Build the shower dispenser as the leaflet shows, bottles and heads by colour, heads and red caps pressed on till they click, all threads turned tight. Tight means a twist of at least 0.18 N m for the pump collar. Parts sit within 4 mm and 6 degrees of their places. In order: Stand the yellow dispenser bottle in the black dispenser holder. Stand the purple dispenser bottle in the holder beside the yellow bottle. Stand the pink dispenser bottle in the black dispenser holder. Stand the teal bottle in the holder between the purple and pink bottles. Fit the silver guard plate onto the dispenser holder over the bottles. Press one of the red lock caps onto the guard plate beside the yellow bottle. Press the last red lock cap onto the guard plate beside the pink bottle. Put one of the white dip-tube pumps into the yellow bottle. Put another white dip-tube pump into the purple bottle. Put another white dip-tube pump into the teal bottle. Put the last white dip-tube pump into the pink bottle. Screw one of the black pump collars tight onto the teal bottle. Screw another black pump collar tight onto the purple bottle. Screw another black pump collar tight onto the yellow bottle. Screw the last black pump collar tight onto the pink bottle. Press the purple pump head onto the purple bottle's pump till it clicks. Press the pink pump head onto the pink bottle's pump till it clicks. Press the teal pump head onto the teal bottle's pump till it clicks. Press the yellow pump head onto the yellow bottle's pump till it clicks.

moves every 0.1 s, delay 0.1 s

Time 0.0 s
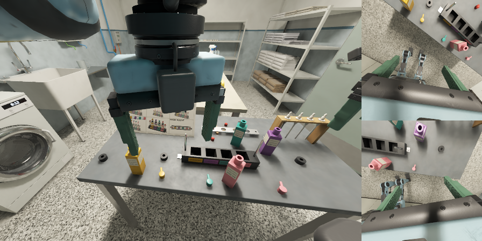C536 R604546312500600500596500527110e639510245 L496538287499600500596501527110e425500264 E485536

hold
R500497500 L500497500e501504504
R500491499e502496501 L500490499e502507509
R500483499e503491502 L500483499e504504511
R500476500501500500500e502484501 L500477500501500500500e505499509
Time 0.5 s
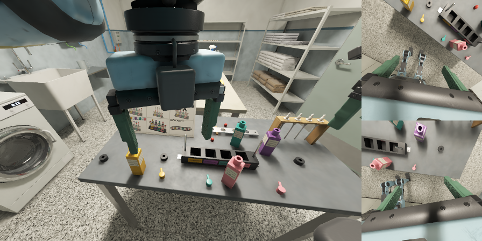C536 R604546312499600500596501527110e639512246 L496537287499600500596501527110e425504267 E485536

R500472500e500479500 L500472500e507494506
R500476500e500479500 L500476499e506491503
R500479500e500480500 L500480500e504489502
R500481500e501481500 L500481500e504488501
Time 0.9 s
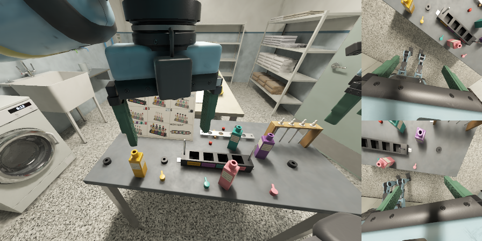C536 R603544315500600501596500527110e639513249 L495536290499600501596500527110e426511272 E485536

R500481500e501480500 L500480500e504488501
R500482501e501479500 L500483501e504490501
R500488501e502482501 L500489501e502493501
R500497501499500500500e501492502 L499497502499500500500e501501503
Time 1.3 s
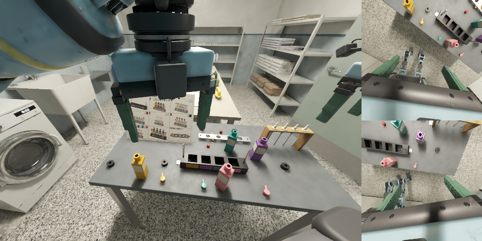C536 R602546319500600501596500527110e638514253 L494538294499600501596500527110e427516276 E485536

R500502501
hold
hold
hold
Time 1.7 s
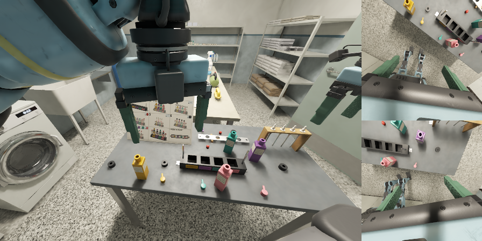C536 R602548320500600500596500527110e638514254 L493540295499600499596501527110e427519278 E485536

B500500499
L500500500 B500500491
B500500476
B500500459
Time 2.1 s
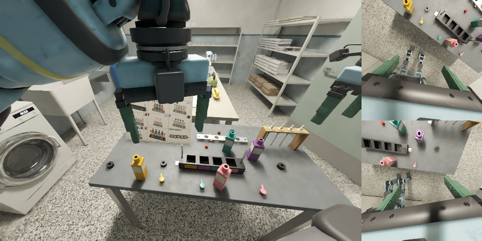C536 R602548320500600500596500527110e638514255 L494540295499600500596501527110e426519277 E485536

B500500446
B500500437
B500500434
B500500436
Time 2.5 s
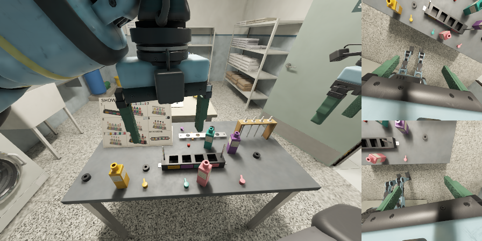C536 R602548320499600500596500527110e637514258 L494540295499600500596501527110e425519275 E485536

B500500443
B500500454
B500500469
B500500485
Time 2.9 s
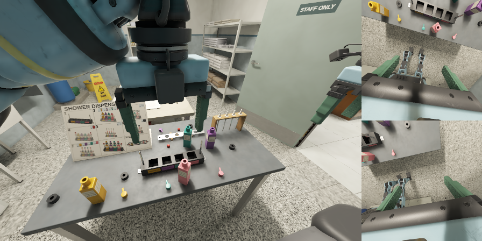C536 R602548320499600500596501527110e637514256 L493540295499600500596501527110e426519277 E485536

hold
hold
hold
hold
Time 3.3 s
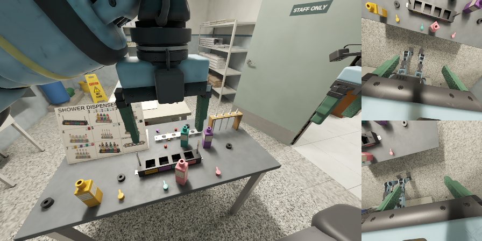C536 R602548320500600500596500527110e638514254 L493540295499600500596501527110e427519278 E485536

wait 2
R501501500
R502502499500501501500
R502503498500502501500
R503504498500502501500
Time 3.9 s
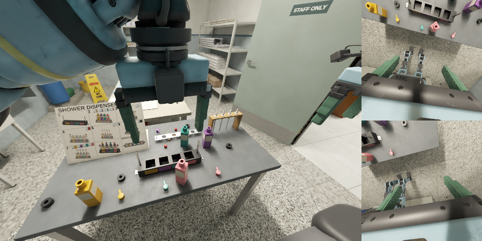C536 R603549319499600500597501526110e639515254 L493540295499600500596501527110e427519278 E485536

R503505498500502502500e503505496
R504506497499503503500e504507495
R504507497499503503500e504508495
R504508497500503503500
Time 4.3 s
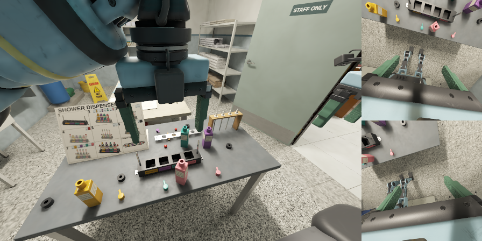C536 R604551318495600499597505522110e640518253 L493540295499600500596501527110e427519278 E485536

R503509497500503503500
R502511497499503504500
R501512497499503504500e505514498
R499512497499503504500e505516499
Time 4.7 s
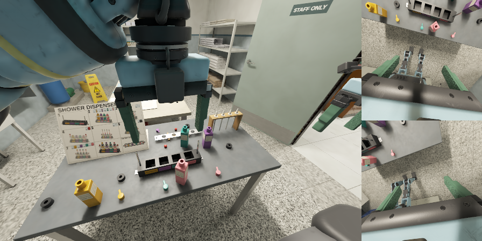C536 R605555317490599499598510517110e642523251 L494540294499600500596501527110e427518278 E485536

R497513498499503504500e505517499
R495514499499502504500e504518502
R493514500499502504500e503518504
R491514500498501504500e502517506
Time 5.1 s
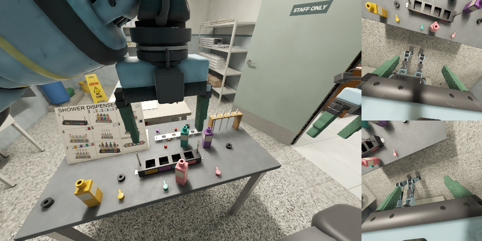C536 R604561316484599498598516514110e644530251 L493540295499600500596501527110e427519278 E485536

R489513501498500504500e502519507
R487512502499500504500e501518508
R485511503499500504500e499514511
R483511503498499503500e499514512
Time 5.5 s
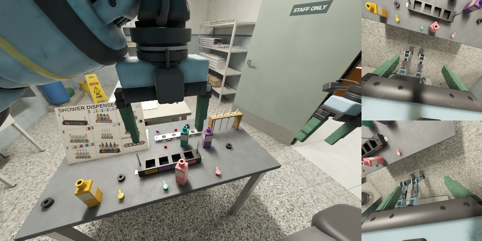C536 R598567317478597496597523512110e645538254 L493540295499600500596501527110e427519278 E485536

R482509503499498502500e498512514
R481507503499497501500e497510515
R480506503499497501500e496508516
R479505503500497500500e495506516
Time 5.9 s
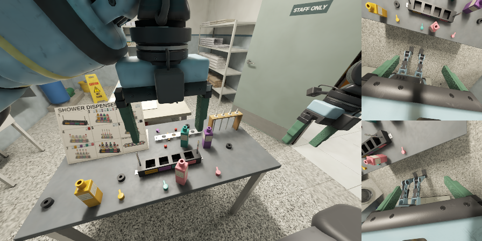C536 R590571318475597493595525515110e644543260 L493540295499600500596501527110e427519278 E485536

R480503503500497499500e494505516
R481501503500497499500
R482501503500497498500
R483500502501497497500
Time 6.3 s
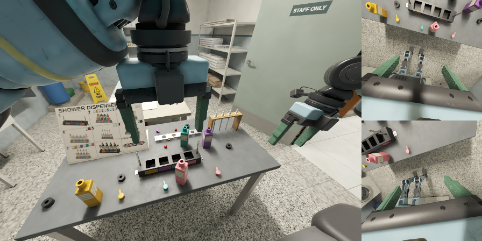C536 R581573319477597492595524520110e641546267 L493540295499600500596501527110e427519278 E485536

R484498501501497497500e493499516
R485498501501498496500
R487497501502498496500e494493513
R489498501501498496500
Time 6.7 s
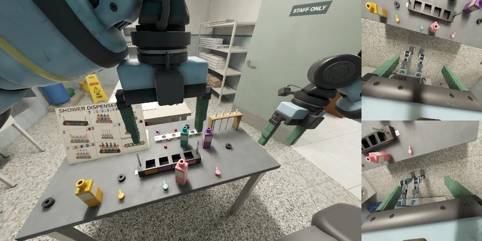C536 R574572320483598493595518524110e637548275 L493541295499600500596501527110e427519278 E485536

R491496501502499496500
R492497501502499495500
R494496500502499495500e496486507
R495496500502499496500
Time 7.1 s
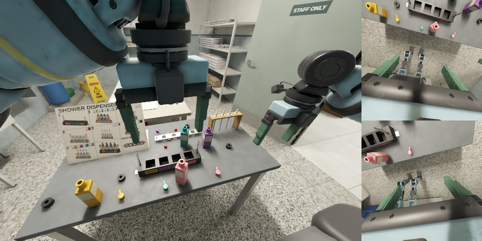C536 R570570320490599495596511526110e634546280 L493540295499600500596501527110e427519278 E485536

R497496500502500496500
R497498500501500496500
R498497501501500497500
R498497500501500497500
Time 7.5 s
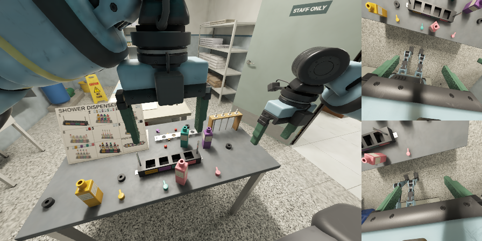C536 R569569320496600498596504527110e632542283 L493541295499600500596501527110e427519278 E485536

R499497500501500497500
R500498500501500498500
R500499500
hold
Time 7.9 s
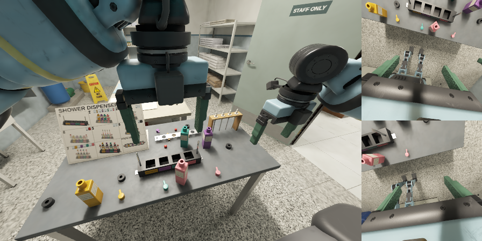C536 R568568320500600499596501527110e631541284 L493541295499600500596501527110e427519278 E485536

hold
L492506501e489498497
L482513502500500500493e476497493
L470520504e465495488
L462527505500500500495e457493482
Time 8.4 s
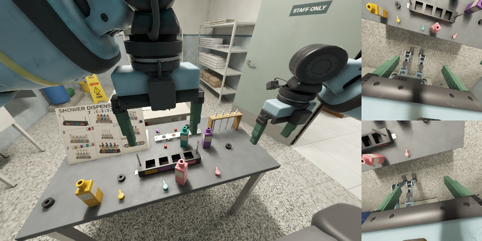C536 R568568320499600499596501527110e631541284 L490544295499600500596501527103e422518276 E485536

L456531506e453495478
L452533506500499500494e454508480
L451534506e456522483
L452535507500500500495e460526483
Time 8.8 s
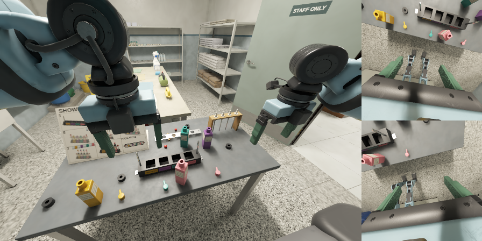C536 R568568320499600500596501527110e631541284 L471557298500600500596500528092e402518268 E485536

L452534507e462524480
L452534506500500500495e466524478
L452534506
L452535507500499500494
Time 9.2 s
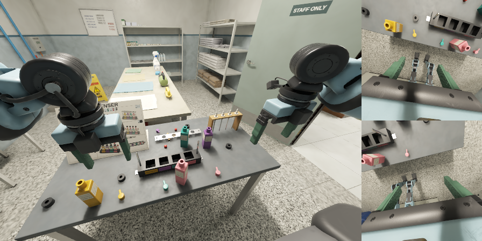C536 R568568320499600500596501527110e631541284 L449572300500600500596500528082e385529259 E485536

L451535507
L452534507501500500495
L454533506
L456530506e485513478
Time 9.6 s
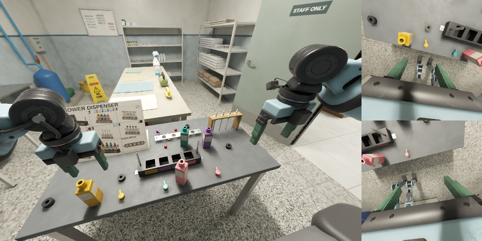C536 R568568320499600499596501527110e631541284 L428588302501600500596500528071e374540248 E485536

L463526505e490509484
L471521504500499501497
L482517502
L491512501
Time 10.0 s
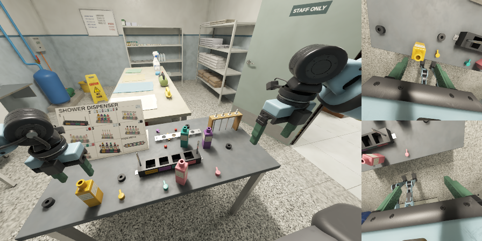C536 R568568320499600499596501527110e631541284 L412600304500600500596500528068e369545240 E485536

L497506501
hold
hold
L500500500
hold
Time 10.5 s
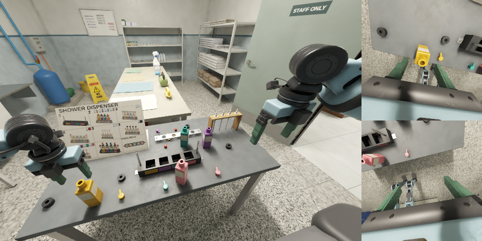C536 R568568320499600499596501527110e631541284 L409603304500600500596500529068e368547239 E485536

hold
E508507
E529523
E551542
E560549
E546538
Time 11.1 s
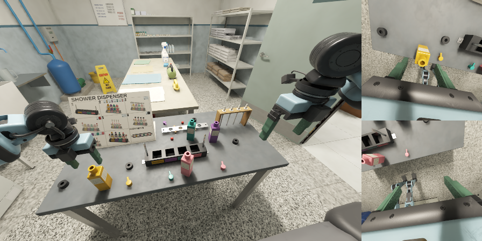C541 R577567314499600499598501517110e636540272 L417602314500600500598500519068e370545253 E491540

hold
hold
hold
hold
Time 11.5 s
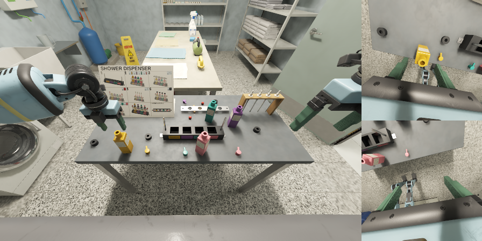C548 R589564302499600500600501502110e641537252 L431599327500600500600500503068e375542274 E500548

hold
hold
L501506497
L502514494500500500495
L501522495
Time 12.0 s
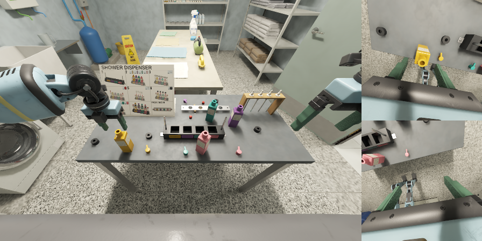C548 R590564302499600500600501501110e641537251 L432601327500600500600500503068e375543275 E500548

L500526498500500500496
L500526500
L501521501
L501515500
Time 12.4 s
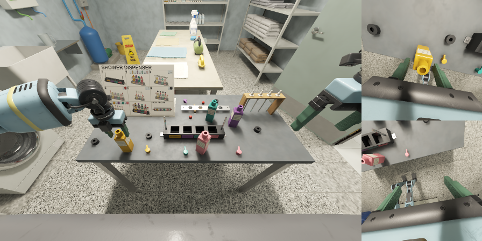C548 R590564302499600500600501501110e641537251 L432611326500600500600500503059e375547275 E500548

L500510499
hold
L500501500
L500500500500500500495
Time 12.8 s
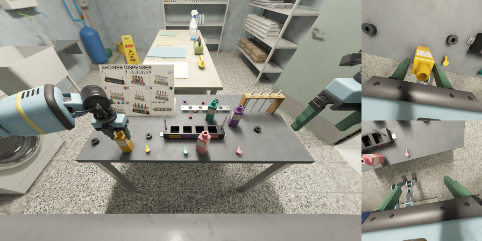C548 R590564302499600500600501501110e641537251 L432615325500600500600500503059e375549275 E500548

hold
L500500500500500500495
hold
L500500500500500500495
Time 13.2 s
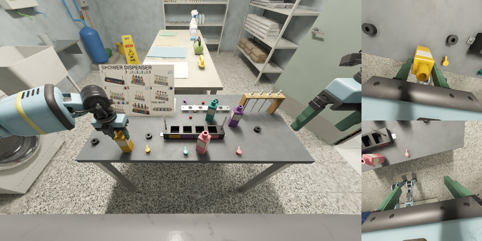C548 R590564302499600500600501501110e641537251 L432615326500600500600500503049e375549275 E500548

hold
L500500500500500500495
hold
L500500500500500500495
